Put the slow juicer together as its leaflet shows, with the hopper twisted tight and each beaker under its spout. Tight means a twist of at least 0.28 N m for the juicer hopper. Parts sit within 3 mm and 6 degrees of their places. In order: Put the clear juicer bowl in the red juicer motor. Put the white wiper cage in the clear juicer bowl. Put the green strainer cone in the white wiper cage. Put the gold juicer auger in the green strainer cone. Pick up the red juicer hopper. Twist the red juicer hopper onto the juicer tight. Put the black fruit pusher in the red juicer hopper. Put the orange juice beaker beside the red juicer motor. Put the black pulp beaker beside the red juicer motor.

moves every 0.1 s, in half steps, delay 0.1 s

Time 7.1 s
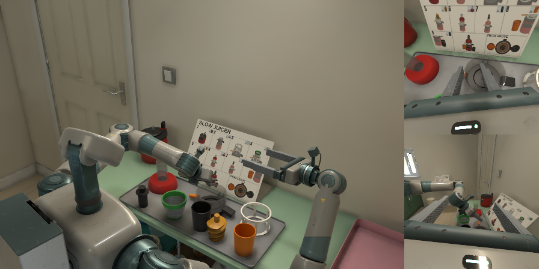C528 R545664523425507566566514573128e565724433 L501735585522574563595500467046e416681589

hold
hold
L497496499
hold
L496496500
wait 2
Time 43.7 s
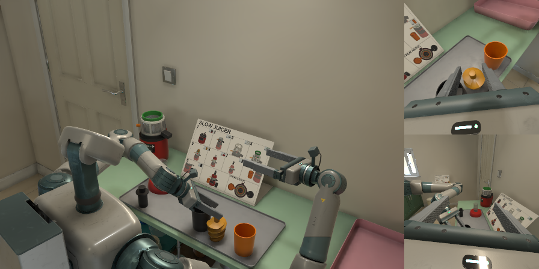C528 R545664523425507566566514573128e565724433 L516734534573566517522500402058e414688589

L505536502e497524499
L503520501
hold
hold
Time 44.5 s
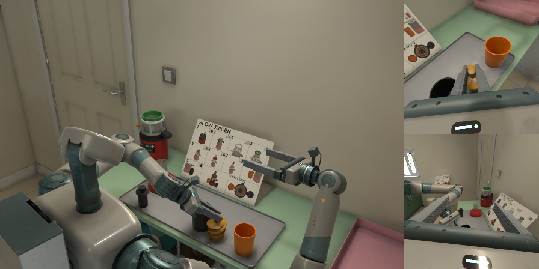C528 R545664523425507566566514573128e565724433 L517740535573566517522501402021e414693588

L499494498
L499474498
L500446500
L498410501e500434509
L499382503e504410505
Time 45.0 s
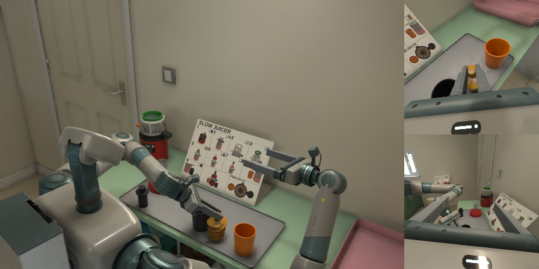C528 R545664523425507566566514573128e565724433 L517737535573566517522501402021e415691588

Re499500503 L500364504499498498500e502398504
L501360506499496498500e498398501
L502358513501494497500e495402498
L502360519502492499500e495404494
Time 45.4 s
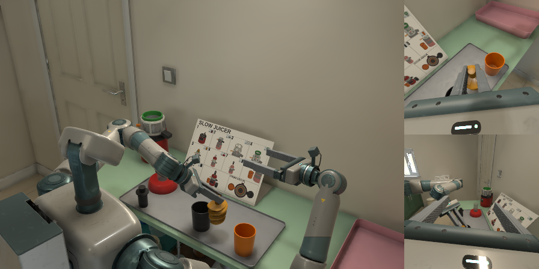C528 R545664523425507566566514573128e565724433 L518716536573566517523500403021e415674589

L500360529502490499500e489404490
L499362536500488500500e482412491
L494366547499484498500e475420490
L489372561501482497500e469430490
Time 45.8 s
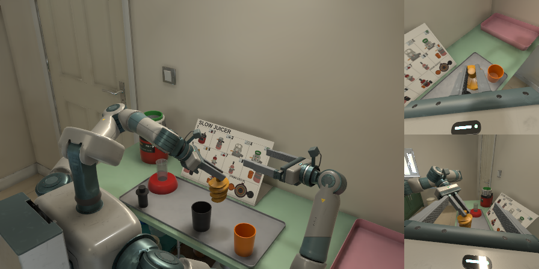C528 R545664523425507566566514573128e565724433 L518692540572566521528500404021e413657588

L480382576501480497500
L474392590502476499500
L465408603500474500500
L459420610500472500500
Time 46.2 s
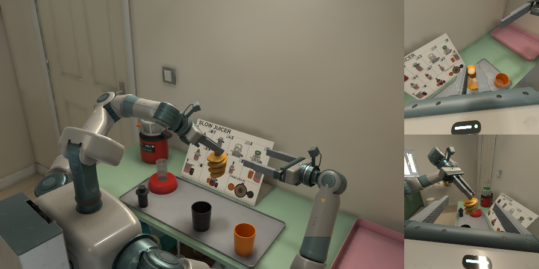C528 R545664523425507566566514573128e565724433 L516672552569566529539500408021e407646586

L452436618502472499500e442484503
L445450623502472499500e438492505
L438462627502472499500e439502507
L436472626500472500500e440510509
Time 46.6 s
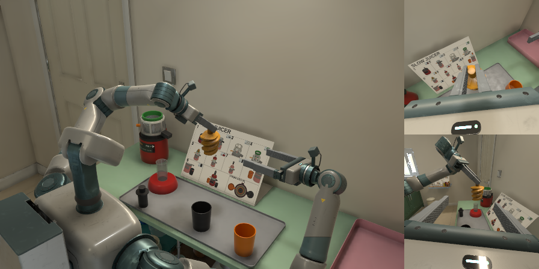C528 R545664523425507566566514573128e565724433 L509660572563566540553501415021e397642587

L433478625502472499500e440514509
L430486624502474499500e441516506
L428490625502474499500e441520506
L428496623500476500500e447522505
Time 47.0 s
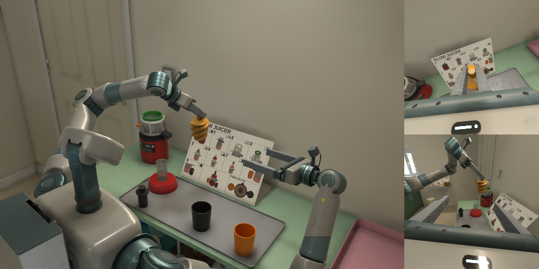C528 R545664523425507566566514573128e565724433 L498657594556566550566501425021e386644588

L427500621500476500500e447524505
L427506621500478500500e451524503
L424508620502478499500
L424510620502478499500
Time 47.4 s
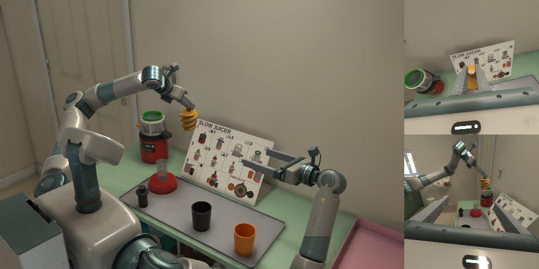C528 R545664523425507566566514573128e565724433 L485657616549566557576500435021e376647588

L423512618502478499500
L424516616500480500500
L421516615500480500500
L421518615502480499500e471518498
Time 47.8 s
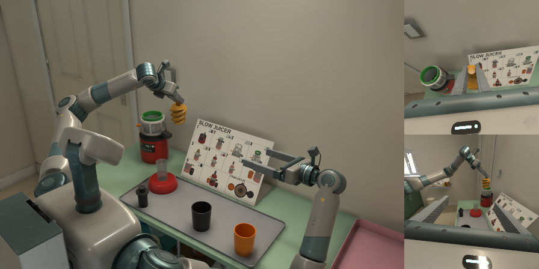C528 R545664523425507566566514573128e565724433 L472660637541566563583500445021e369652589

L423520614502480499500
L422522612502482499500
L422522612500482500500
L422524610502482499500
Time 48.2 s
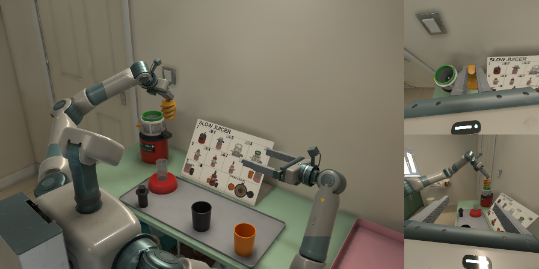C528 R545664523425507566566514573128e565724433 L459664658534566567589500455021e363655588

L422524610502482499500
L423526607503484501500
L429524598503486501500e506508504
L438522585501488502500
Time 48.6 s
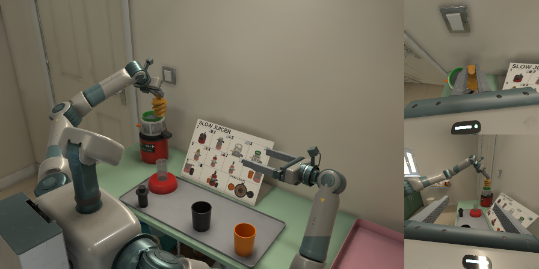C528 R545664523425507566566514573128e565724433 L446669677527566570593500464021e362659589

L453514564502490499500
L468508544
L483502521502496499500
hold
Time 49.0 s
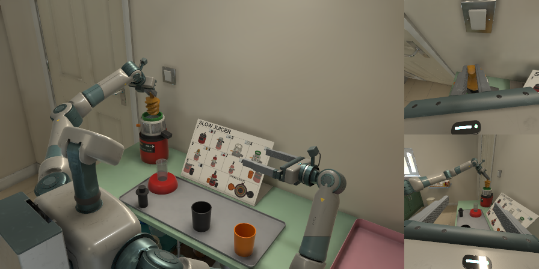C528 R545664523425507566566514573128e565724433 L436673691523566572595500470021e362660589

hold
hold
hold
hold
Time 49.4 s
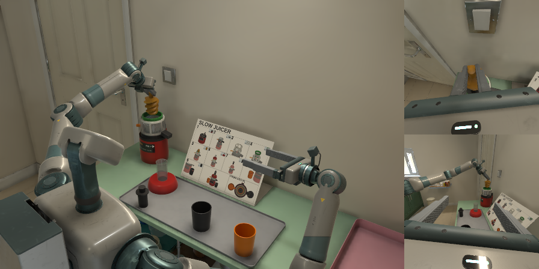C528 R545664523425507566566514573128e565724433 L435673692522566572596500471021e362660589

L504492494
hold
hold
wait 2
L498506496
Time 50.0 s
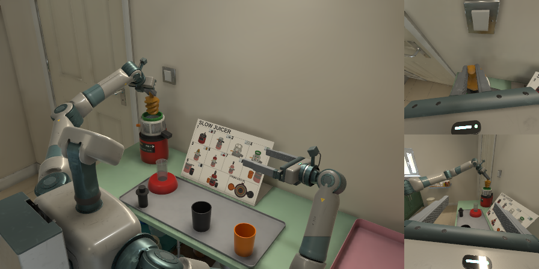C528 R545664523425507566566514573128e565724433 L436673692522566572596500471021e363660589

L497518495
L497540495
L498554496
L498564496
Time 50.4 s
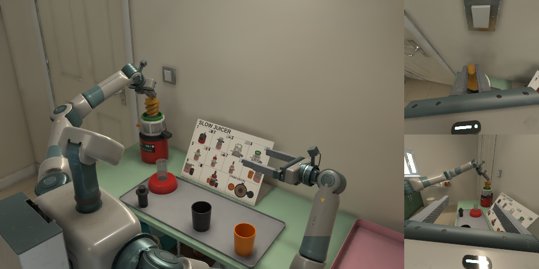C528 R545664523425507566566514573128e565724433 L436676692522566572596500471021e361661589

L498568496
L498564496500502500500
L500558496
L500548496
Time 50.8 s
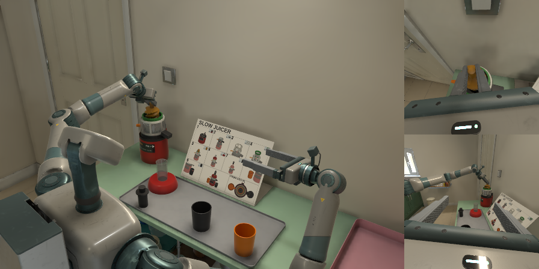C528 R545664523425507566566514573128e565724433 L436689692522566572596500470021e358667589

L500540496
L500532496
L500526496
L500516496
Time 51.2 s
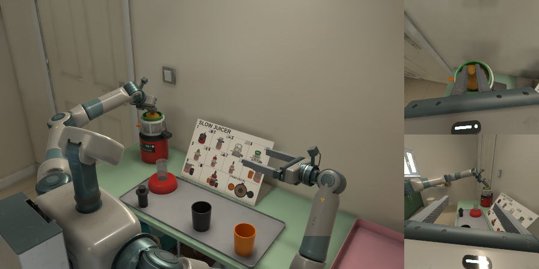C528 R545664523425507566566514573128e565724433 L436697692522566572595500470021e357670589

hold
hold
L500498496500500500525
hold
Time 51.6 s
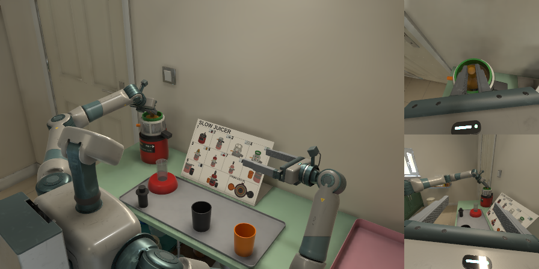C528 R545664523425507566566514573128e565724433 L435699692522566572595500470021e356671589

hold
hold
L501494497
L499474494e507486501
L497454484e502478499
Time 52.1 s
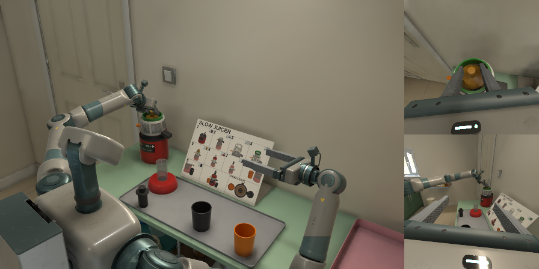C528 R545664523425507566566514573128e565724433 L435699691522566572595500470046e356671589

L498444459500504500500
L499452432500508500500
L506480404500510500500
L513508383500510500509
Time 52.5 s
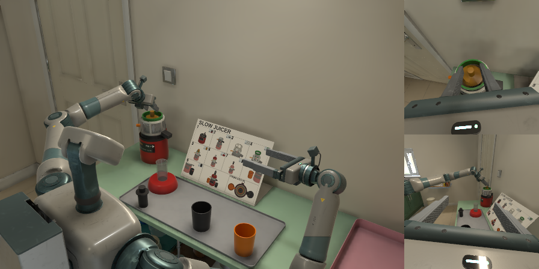C528 R545664523425507566566514573128e565724433 L435692686524566571595500468046e353668588

L520534373500508500500
L525546371500508500515
L529556374498508501500
L532562376498508501515
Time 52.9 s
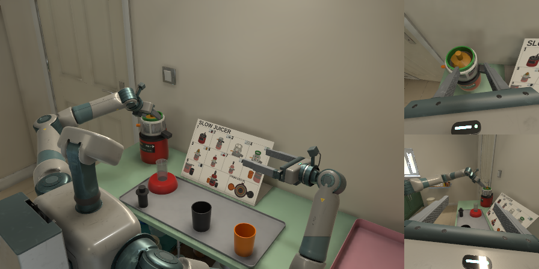C528 R545664523425507566566514573128e565724433 L438696666528565571593500463070e344671584

L534566380498508501500e487516495
L537570381497506499505e500514500
L539572382497506499500e509514505
L539574386497506499500e519518508
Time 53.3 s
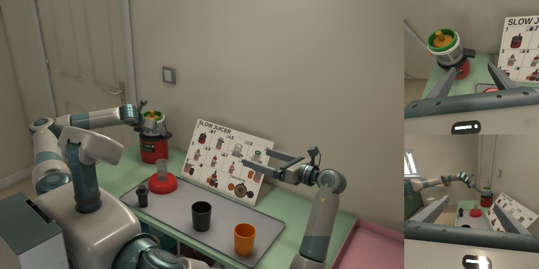C528 R545664523425507566566514574128e565724433 L444706646530565569591500459090e341674583

L538570398500506500500e523518511
L532562414
L526548434
L518534454
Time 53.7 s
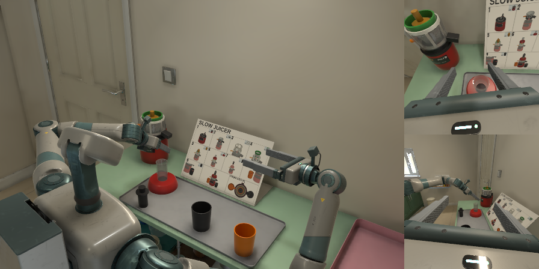C528 R545664523425507566566514573128e565724433 L450719628533565568590500457090e343677584

L511518473
hold
hold
hold
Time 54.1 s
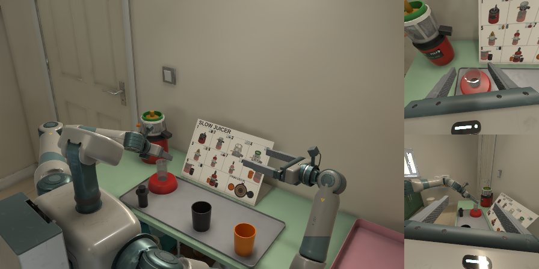C528 R545664523425507566566514573128e565724433 L453724622533565568590500457090e346678586

hold
L499498498
L497498499
L497500499
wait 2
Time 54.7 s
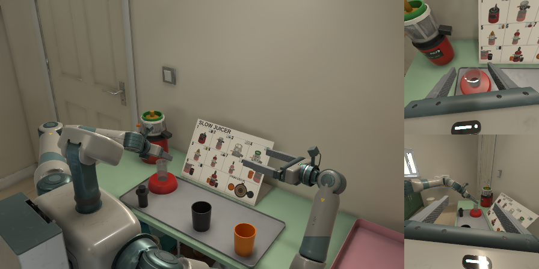C528 R545664523425507566566514573128e565724433 L453724622533566568590500457090e346678586

hold
L500514500
L502530504
L503546505500502500500
L503552505
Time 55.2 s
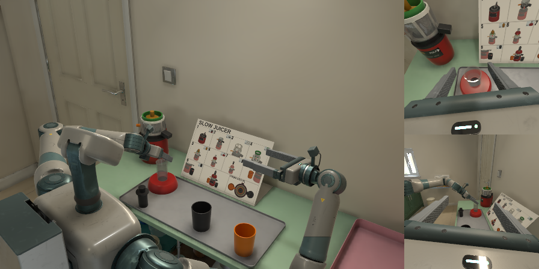C528 R545664523425507566566514573128e565724433 L453726623533566568590500457090e346679586

L503558505
L503556505
L504546503
L503534501
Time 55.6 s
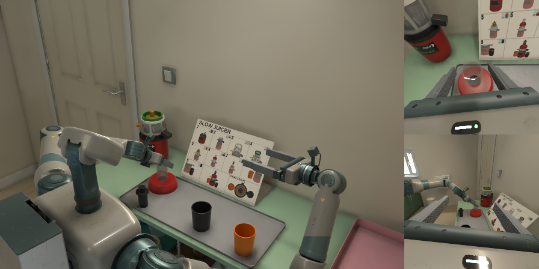C528 R545664523425507566566514573128e565724433 L453736624533566568590500456090e347683586

L503518501
L500508500
hold
L499498498500500500460
